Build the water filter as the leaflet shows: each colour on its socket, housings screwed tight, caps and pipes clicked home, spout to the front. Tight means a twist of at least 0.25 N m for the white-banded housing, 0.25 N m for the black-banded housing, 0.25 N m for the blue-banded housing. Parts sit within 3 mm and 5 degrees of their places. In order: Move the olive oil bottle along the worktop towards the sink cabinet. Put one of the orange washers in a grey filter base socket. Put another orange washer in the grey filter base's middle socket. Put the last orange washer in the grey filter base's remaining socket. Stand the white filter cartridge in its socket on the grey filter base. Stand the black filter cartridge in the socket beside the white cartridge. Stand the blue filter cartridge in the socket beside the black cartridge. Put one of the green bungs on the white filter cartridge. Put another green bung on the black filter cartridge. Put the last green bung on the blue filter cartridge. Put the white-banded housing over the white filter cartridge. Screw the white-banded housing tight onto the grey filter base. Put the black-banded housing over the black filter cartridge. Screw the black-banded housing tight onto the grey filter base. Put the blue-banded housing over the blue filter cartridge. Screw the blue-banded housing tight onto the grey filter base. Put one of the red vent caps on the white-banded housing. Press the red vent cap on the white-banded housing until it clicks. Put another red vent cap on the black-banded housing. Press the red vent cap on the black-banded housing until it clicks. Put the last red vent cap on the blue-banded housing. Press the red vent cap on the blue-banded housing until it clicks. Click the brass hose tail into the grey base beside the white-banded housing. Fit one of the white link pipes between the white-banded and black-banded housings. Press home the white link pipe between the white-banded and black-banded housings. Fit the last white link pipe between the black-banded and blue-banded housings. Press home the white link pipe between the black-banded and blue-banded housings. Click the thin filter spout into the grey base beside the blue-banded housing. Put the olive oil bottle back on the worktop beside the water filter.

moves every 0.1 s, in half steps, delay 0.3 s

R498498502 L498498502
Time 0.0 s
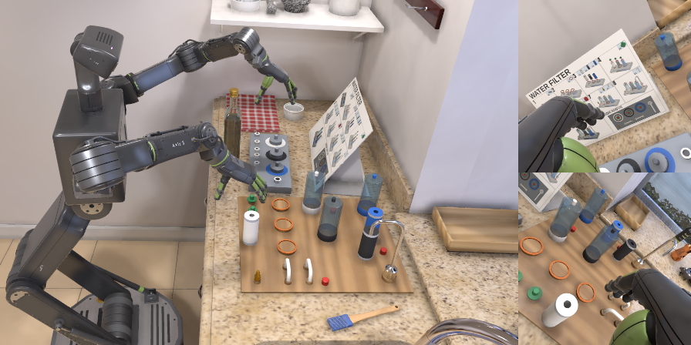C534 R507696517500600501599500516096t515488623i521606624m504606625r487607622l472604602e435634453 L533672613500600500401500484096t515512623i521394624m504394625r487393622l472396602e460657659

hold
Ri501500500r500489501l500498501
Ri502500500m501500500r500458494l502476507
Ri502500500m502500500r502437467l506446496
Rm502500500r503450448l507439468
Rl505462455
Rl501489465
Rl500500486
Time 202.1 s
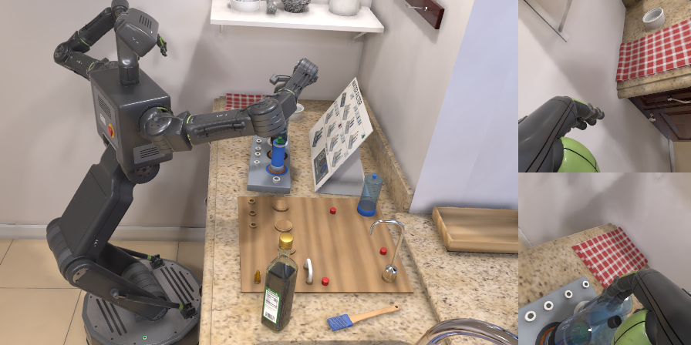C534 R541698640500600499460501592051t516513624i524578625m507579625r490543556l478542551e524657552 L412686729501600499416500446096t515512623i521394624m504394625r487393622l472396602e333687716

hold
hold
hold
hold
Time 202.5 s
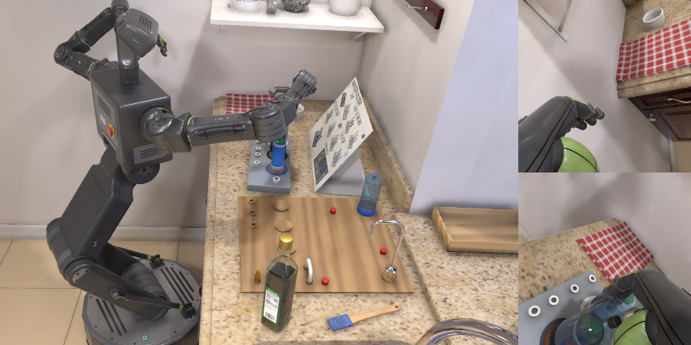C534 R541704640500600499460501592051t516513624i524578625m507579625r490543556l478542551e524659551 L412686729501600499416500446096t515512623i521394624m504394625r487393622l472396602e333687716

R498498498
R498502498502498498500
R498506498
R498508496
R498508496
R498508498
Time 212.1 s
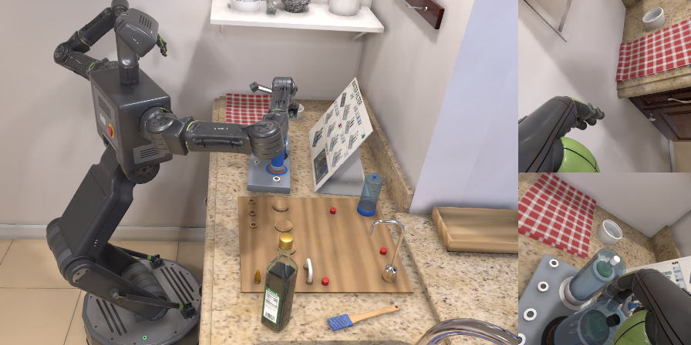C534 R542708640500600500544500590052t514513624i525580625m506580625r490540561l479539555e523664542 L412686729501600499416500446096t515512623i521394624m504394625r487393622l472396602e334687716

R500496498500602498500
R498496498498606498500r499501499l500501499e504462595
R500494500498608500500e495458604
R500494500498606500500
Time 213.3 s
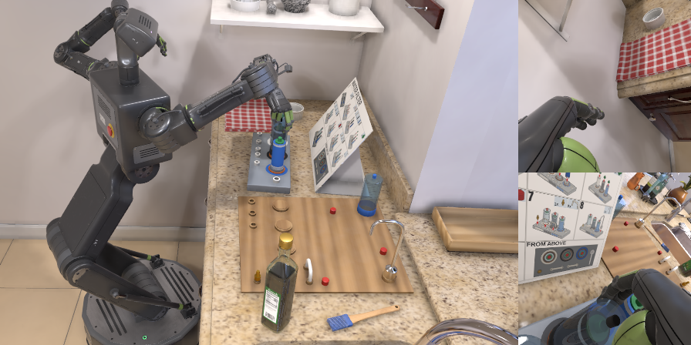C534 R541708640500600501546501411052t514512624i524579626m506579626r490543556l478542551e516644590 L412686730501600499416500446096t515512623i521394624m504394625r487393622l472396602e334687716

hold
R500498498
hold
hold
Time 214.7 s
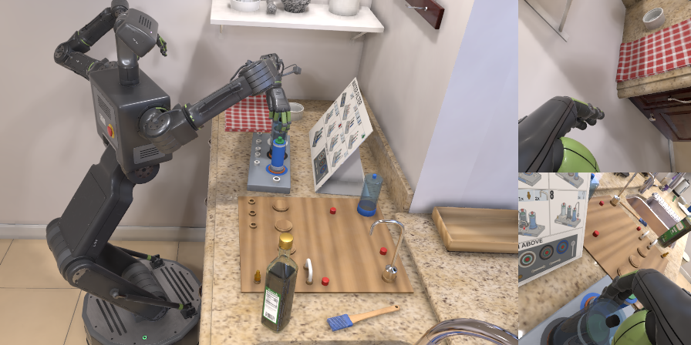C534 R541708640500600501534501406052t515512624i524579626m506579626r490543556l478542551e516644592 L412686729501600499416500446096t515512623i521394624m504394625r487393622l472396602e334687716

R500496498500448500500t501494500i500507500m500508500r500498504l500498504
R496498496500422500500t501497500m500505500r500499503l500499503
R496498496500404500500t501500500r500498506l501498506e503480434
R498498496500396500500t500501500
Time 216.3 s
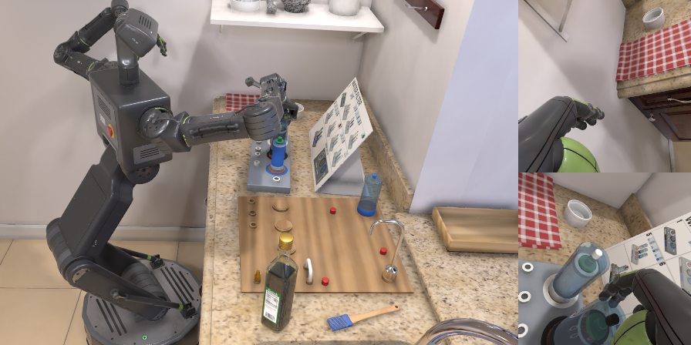C534 R541707640500600500547500588066t515506624i524587626m506587626r490540566l478539559e520657542 L412686729501600499416500446096t515512623i521394624m504394625r487393622l472396602e333687716

R502502498500406500500
R500500498500400500500
R498496500500406500500
R498498500500424500500
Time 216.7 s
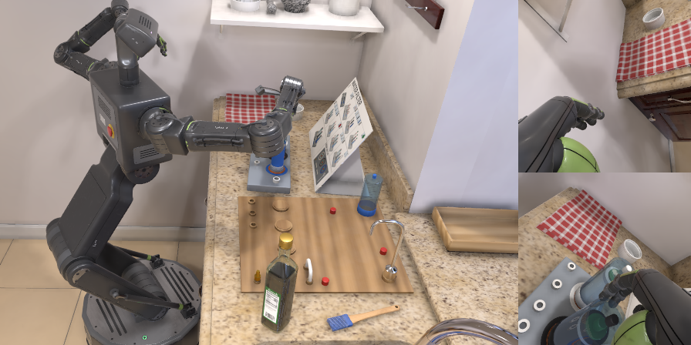C534 R542707640500600500483500599066t515506624i524587626m506587626r490540566l478539559e526671548 L412686729501600499416500446096t515512623i521394624m504394625r487393622l472396602e333687716

R498498498500454500500
R498498496500482500500
R498498496
hold
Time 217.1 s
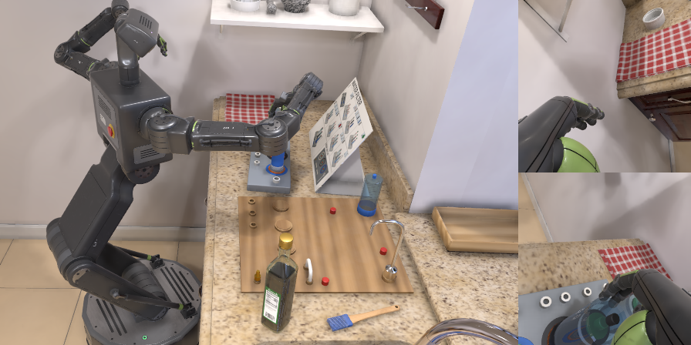C534 R542707640500600501429499570066t515506624i524587626m506587626r490540566l478539559e529674561 L412686730501600499416500446096t515512623i521394624m504394625r487393622l472396602e333687716

hold
hold
hold
hold
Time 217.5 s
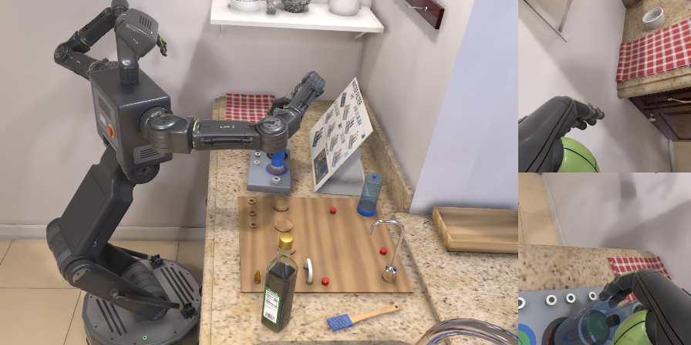C534 R541707640500600500426500567066t515506624i524587626m506587626r490540566l478539559e529674561 L412686729501600499416500446096t515512623i521394624m504394625r487393622l472396602e333687716

R498498498
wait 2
R498500498500502500500t500502500i500499500m500498500
R498502498502504500500t500505500i500497500m500495500
R500502498502504500500
R500498496500508500500t500505500i500496500m500495500
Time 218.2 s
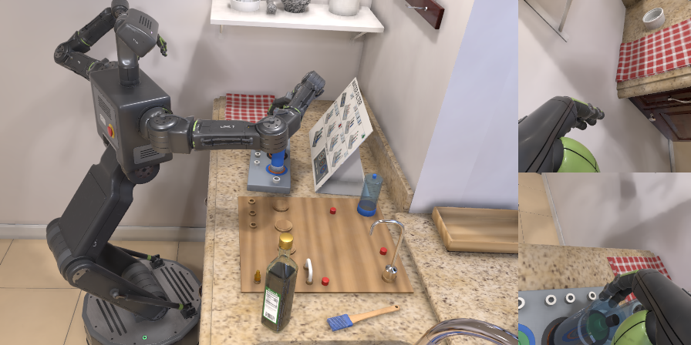C534 R541707640500600500426500568066t515506624i524587626m506587626r490540566l478539559e529674561 L412686729501600499416500446096t515512623i521394624m504394625r487393622l472396602e333687716

R498498496500528500500t500504500i500496500m500494500
R498498498500554498500t500504500i500496500m500494500e491492449
R498498496500578498500t500499500i500496500m500500499
R498496496500594500500t501500500i500500499m500498499
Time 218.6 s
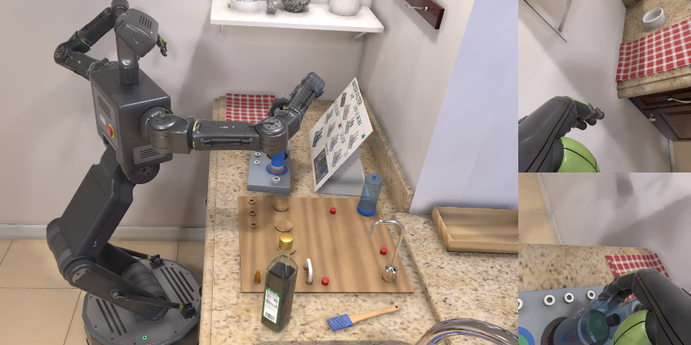C534 R542708640500600501431499572057t515511624i524583626m506582626r490540566l478539559e528674558 L412686729501600499416500446096t515512623i521394624m504394625r487393622l472396602e333687716

R498496496502596500500t501508499i499497499m500494498r500500499e480476442
R500498498502592500500t501517498i499493499m500490498r500500497l501500497
R500498498502586500500t501521497i499490499m500487497
R500498498500586500500r500500497
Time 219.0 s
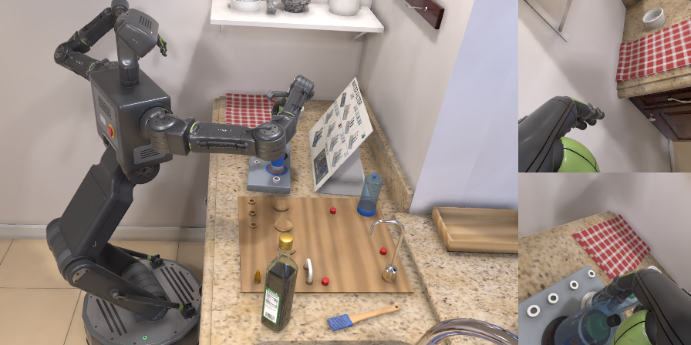C534 R541708640500600500485500599056t515511624i524581625m506581626r490540566l478539559e525671545 L412686729501600499416500446096t515512623i521394624m504394625r487393622l472396602e333687716

R500496498500588500500t502521497i499490499m500486497r500500497l501501498
R500496498500590500500l501501498e501464528
R500496498502594500500r500500497l500500498
R500496498502600500500r500500497l500500498
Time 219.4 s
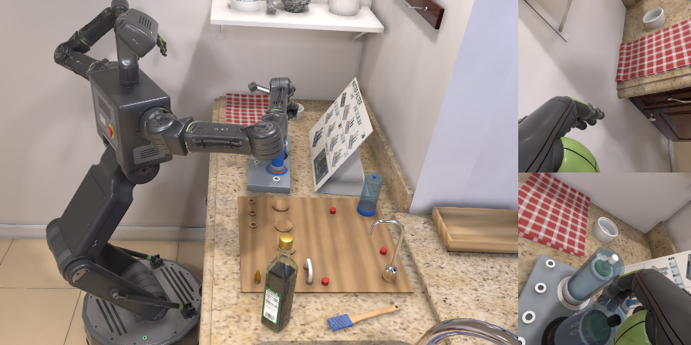C534 R541708640500600500548500588052t515513624i524580625m506580625r490540563l479539556e523665543 L412686729501600499416500446096t515512623i521394624m504394625r487393622l472396602e334687716

R500496498500604500500e507462585
R500496498500604500500t501521497r500501497l500501498
R500494498500606500500
R498496498500604500500e489468597
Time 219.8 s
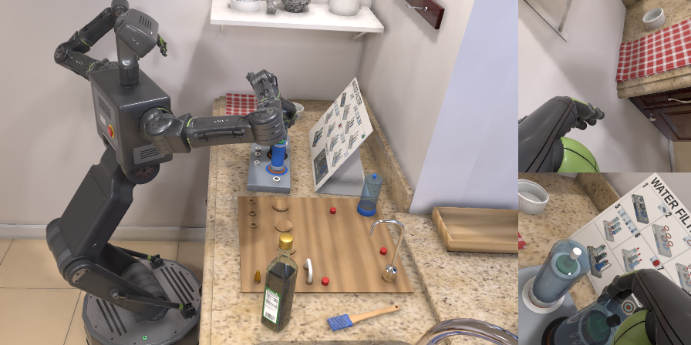C534 R541708640500600501594500534052t515513624i524579625m506580625r490540559l479540554e524657556 L412686729501600499416500446096t515512623i521394624m504394625r487393622l472396602e334687716

R498496498500604500500r499501499l500501499e471442597
R498494498500604500500e462440592
R498494496500602500500e462458586
R498494496500586500500r500502499e475484566
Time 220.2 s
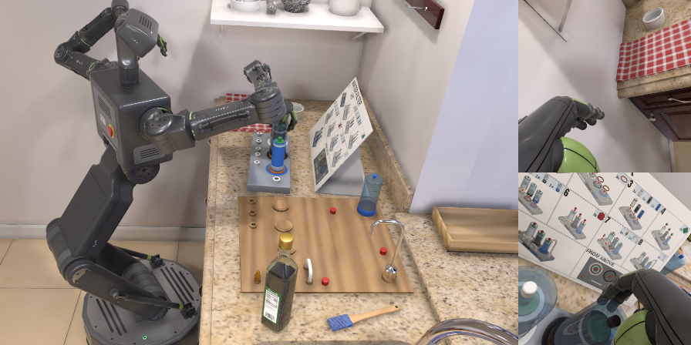C534 R541708640500600501591501458052t514513624i524579625m506580626r490541557l479541552e522649577 L412686730501600499416500446096t515512623i521394624m504394625r487393622l472396602e334687716

R498494498500566500500e481492548
R500494498500538500500
hold
hold
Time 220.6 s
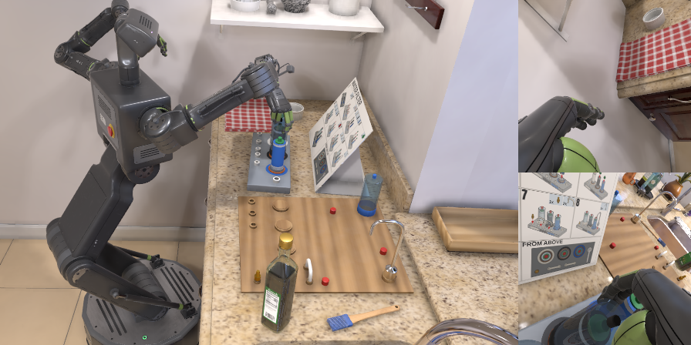C534 R541708640500600501542501409052t514513624i524579625m506580626r490542556l478542551e516644591 L412686730501600499416500446096t515512623i521394624m504394625r487393622l472396602e334687716

hold
R498498498500500500500
hold
hold
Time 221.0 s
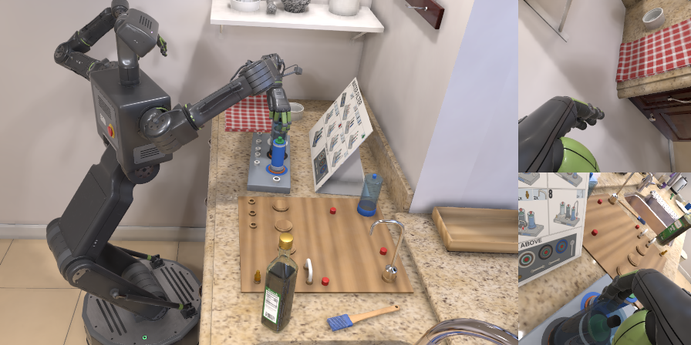C534 R541709640500600501532501405052t514513624i524579625m506580626r490543556l478542551e516644593 L412686729501600499416500446096t515512623i521394624m504394625r487393622l472396602e333687716

hold
R498496498t502518498i499492499m499489497
R498494498500502500500t501507500i500497500m500495499
Rt500499500i500501500m500501500
R498494498500498500500t500497500i500503500m500503500
R498494498500476500500t500496500i500504500m500504500
R500496496500450500500t500494500i500506500m500506500r500498504l500498502
R500498496500424500500t500496500r500499504l501497503
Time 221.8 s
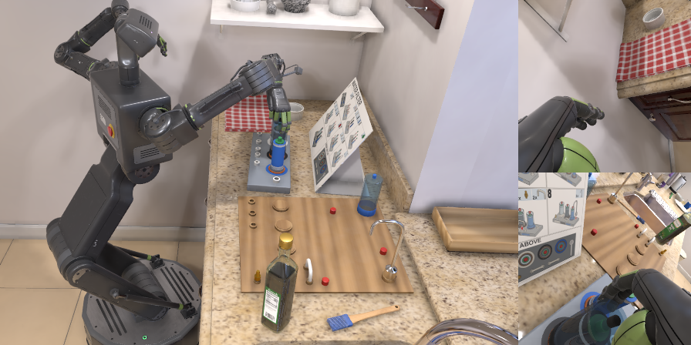C534 R541708640500600501531501405055t514511625i524581625m506582626r490543556l478542551e516644593 L412686729501600499416500446096t515512623i521394624m504394625r487393622l472396602e333687716

R500500496502406500500t501498500m500502499r500498507l501498505e503480434
R500498496502398500500t501500500l500500504
R498498496500398500500r500500503l500500503
R498498498500398500500r500500502e510506409
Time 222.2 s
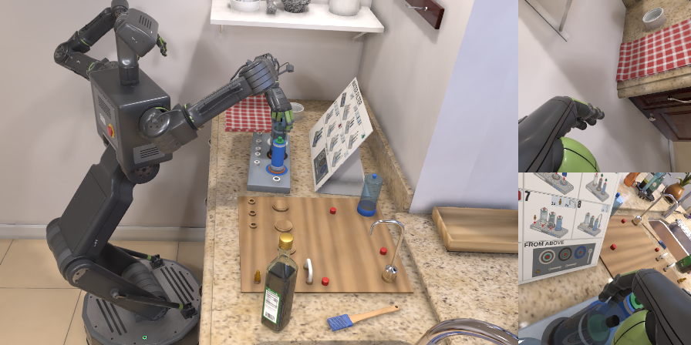C534 R541708640500600500569501428066t514506625i524587625m506588626r490542559l479539554e516641583 L412686730501600499416500446096t515512623i521394624m504394625r487393622l472396602e334687716

R498498498502398500500r500500502l500500502
R498500496502398500500
R500502496500398500500r500500502l501500502e506540408
R500500496500402500500l501500501
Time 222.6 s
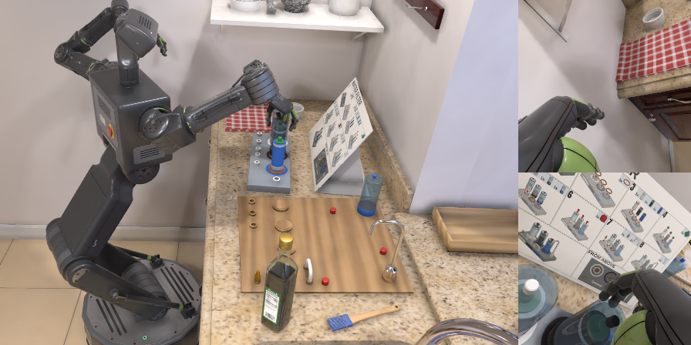C534 R541708640500600500600500498066t515506624i524587625m506587625r490541564l478539557e519642562 L412686729501600499416500446096t515512623i521394624m504394625r487393622l472396602e334687716

R500500498500410500500
R500500498502414500500
R502500498502418500500
R502500498500420500500e513554487
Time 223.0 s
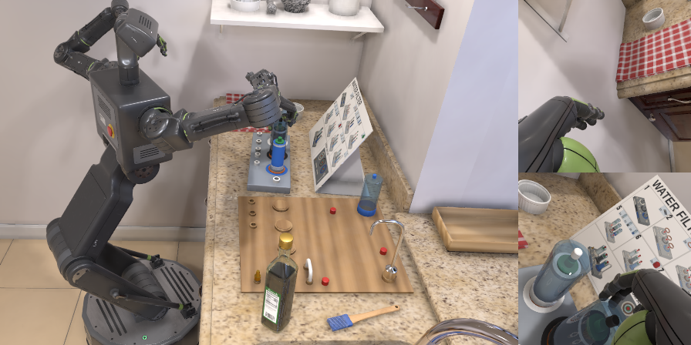C534 R541708640500600500575500567066t515506624i524587625m506587625r490541566l479539559e520651546 L412686729501600499416500446096t515512623i521394624m504394625r487393622l472396602e333687716

R500500498500418500500e522570504
R500500498500416500500e526578521
R502500496500410500500
R500500498500402500500
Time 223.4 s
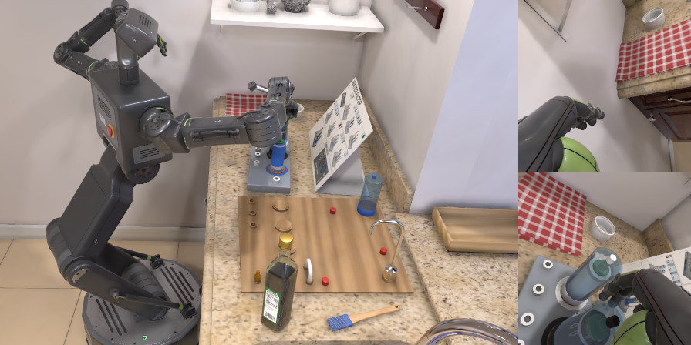C534 R541708640500600500522500598066t515506624i524587625m506587625r490541566l479539559e523664542 L412686729501600499416500446096t515512623i521394624m504394625r487393622l472396602e333687716

R498498500500408500500
R498498500500424500500
R498498498500454500500
R498498498500482498500
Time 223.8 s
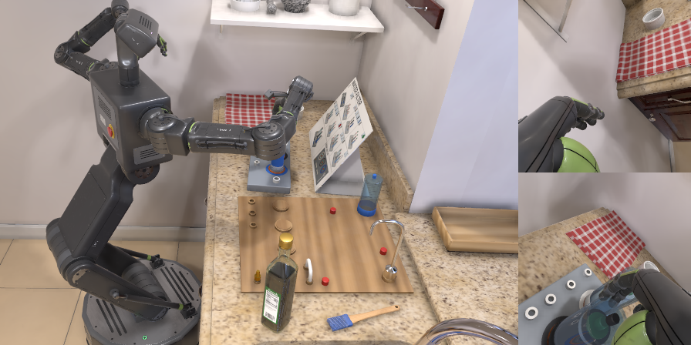C534 R541708640500600501455499589066t515506624i524587625m506587625r490541566l479539559e527673554 L412686729501600499416500446096t515512623i521394624m504394625r487393622l472396602e334687716

hold
hold
R500500496500502500500t500502500i499497500m500498500
R502502496500504500500t500505500i499495500m500495500
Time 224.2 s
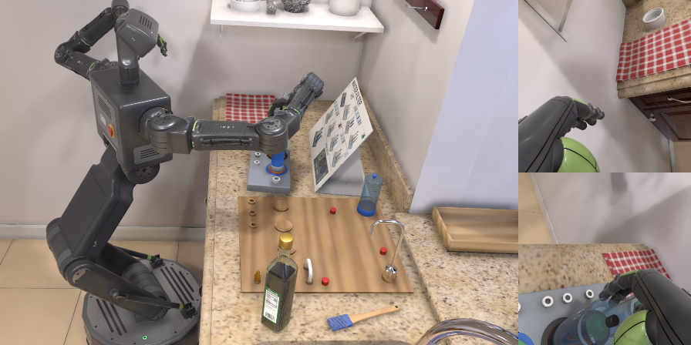C534 R541708640500600501431500573066t515506624i524587625m506587625r490541566l479539559e528674559 L412686730501600499416500446096t515512623i521394624m504394625r487393622l472396602e334687716

R500500496500506500500i500495500
R498498498500510500500t500504500i500495500m500495500
R498498498500528500500t500504500i500495500m500495500
R500498496500552500500t500504500i500495500m500495500
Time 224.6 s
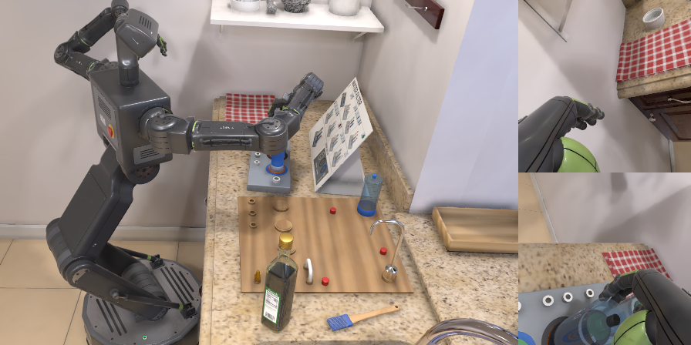C534 R542708640500600501433500574060t515509625i523584625m506584625r490541566l479539559e528674558 L412686729501600499416500446096t515512623i521394624m504394625r487393622l472396602e334687716

R500498496500576500500i500498500m500499500r500500499e485484438
R501498494502592500500t501512499i499495500m500496499r500500497l500500498
R501498494502594500500t502520497i499491499m500492498
R498498496500590500500i499490499m500490498r500500497l501500497
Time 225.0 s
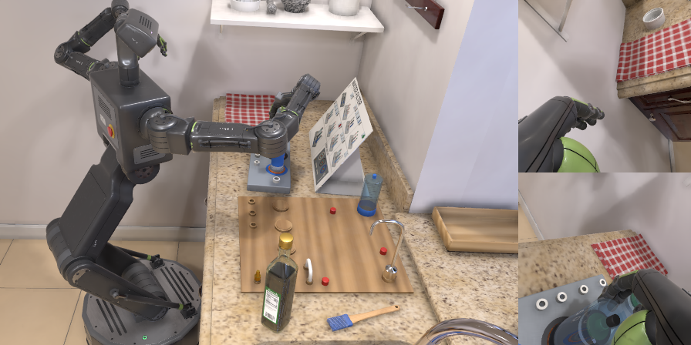C534 R542708640500600500457500590054t515511625i524580625m506581625r490541566l479539559e527672550 L412686730501600499416500446096t515512623i521394624m504394625r487393622l472396602e334687716

R498496498500586498500t502520497i498487498m500488497r500500497
R500496500500586500500r500500497l501501498e492464497
R500496498500588500500r500500497l500500498
R498496498500592500500m500489498r500500497l500500498
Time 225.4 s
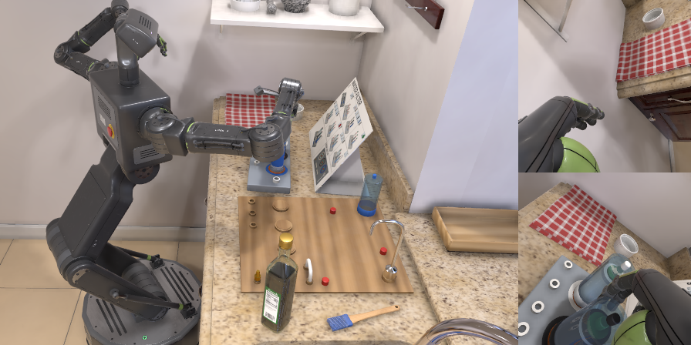C534 R541708640500600500523500597052t515514624i524581626m506581625r490541563l479539557e523667542 L412686729501600499416500446096t515512623i521394624m504394625r487393622l472396602e334687716

R500496498500596500500
R500496498500602500500t502520497r500501497l500501498
R500494498500604498500e504460589
R500494498500604498500
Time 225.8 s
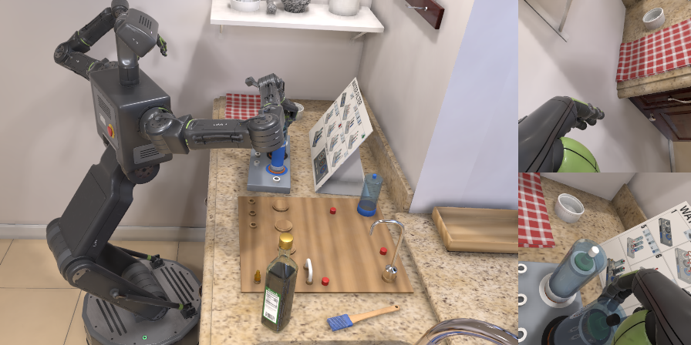C534 R541709640499600500579500562052t515514624i524580625m506580625r490541559l479539554e524660548 L412686729501600499416500446096t515512623i521394624m504394625r487393622l472396602e333687716

R500494498500602500500r499501499l500501499
R500494498500602500500e488470595
R500496498500604500500e470442595
R500494496500604500500r500501499l500501499e460440592
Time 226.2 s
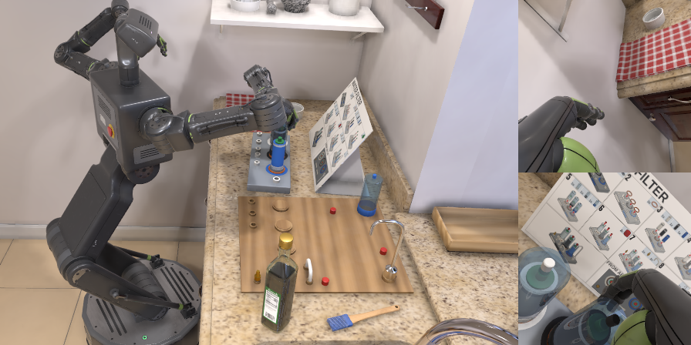C534 R541709640500600501599500489052t515513625i524580625m506580625r490541557l479540552e525655568 L412686730501600499416500446096t515512623i521394624m504394625r487393622l472396602e334687716

R500494496500600500500e465462581
R502492496500584500500
R502492496500562500500e487500543
R500494496500534498500e489496523
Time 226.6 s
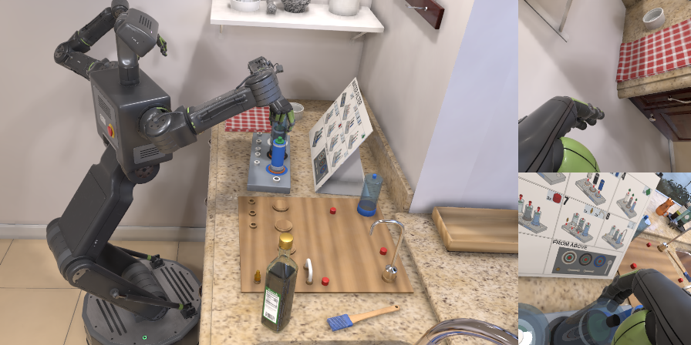C534 R541709640500600500564501423052t515513625i524579625m506580625r490542556l478542551e518645587 L412686730501600499416500446096t515512623i521394624m504394625r487393622l472396602e333687716

Rt505522497
R500492496
hold
R500498498
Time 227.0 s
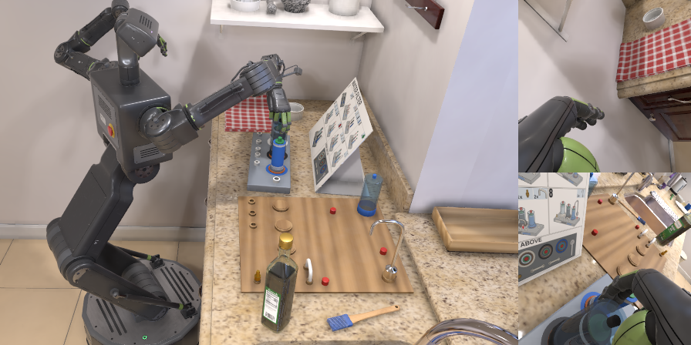C534 R541709640500600500530500405052t513513624i524579625m506580625r490543556l478542551e516645592 L412686730501600499416500446096t515512623i521394624m504394625r487393622l472396602e333687716

hold
R500498498500500500500
hold
hold
hold
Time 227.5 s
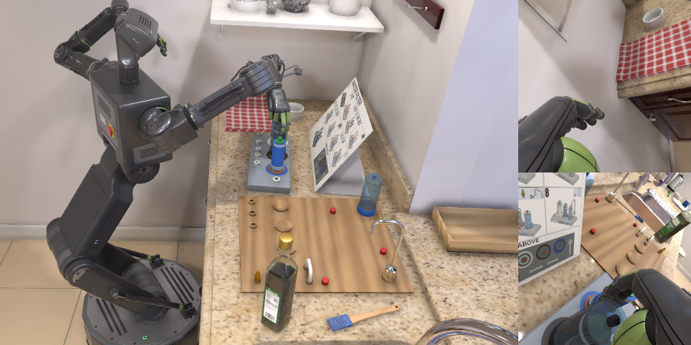C534 R541709640500600500530500404052t515513625i524579625m506580625r490543556l478542551e516645593 L412686729501600499416500446096t515512623i521394624m504394625r487393622l472396602e333687716

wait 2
R500496496t504520497i499490499m500491498
R502492496t502509499i500496499m500496499
R502492496502502500500t500499500i500501500m500501500
R502494496502498500500t500498500i500503500m500503500
R500494498500476500500t500496500i500505500m500504500
R498498498500450500500t501495500i500506500m500507500r500498502l500499501
R498500496500424502500m500505500r500498506l501498505
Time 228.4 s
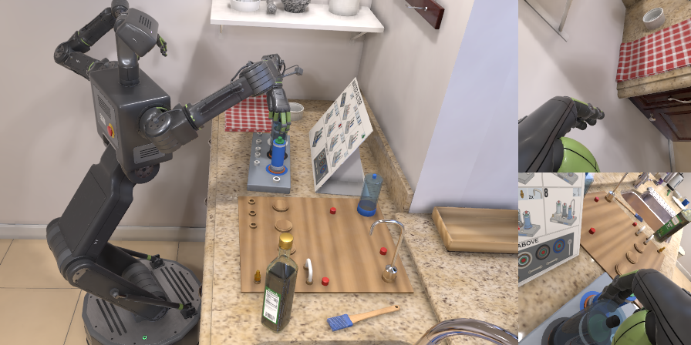C534 R542708640500600501530501405056t514510625i524581625m506581625r490543556l478542551e516645592 L412686730501600499416500446096t515512623i521394624m504394625r487393622l472396602e333687716

R498498496500408502500t500498500r500500505l500499503e503480438
R498498498502400500500r500499503l501498505
R498498498502400500500t500501500r500500502l501499504
R498498498500400500500r500500502e508504412
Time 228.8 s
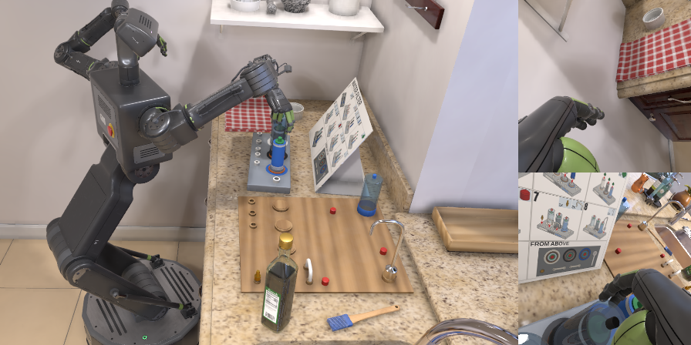C534 R542708640500600500574501433066t515506625i524586625m506587625r490541561l478540554e517641583 L412686729501600499416500446096t515512623i521394624m504394625r487393622l472396602e334687716

R500500498500402500500r500500502l500500502
R498500498500402500500r500500502l500500502e508526404
R498500496502400500500r500500502
R500498496502404500500r500500502e503542418
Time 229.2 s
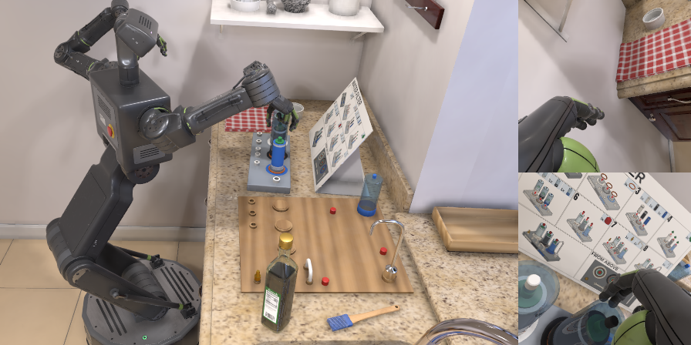C534 R542708640500600500600500502066t515506625i524586625m506587625r490541563l479539558e519643564 L412686729501600499416500446096t515512623i521394624m504394625r487393622l472396602e334687716

R500500496500408500500
R500500498500412500500r500499501
R502500498502418500500
R502500498502420500500
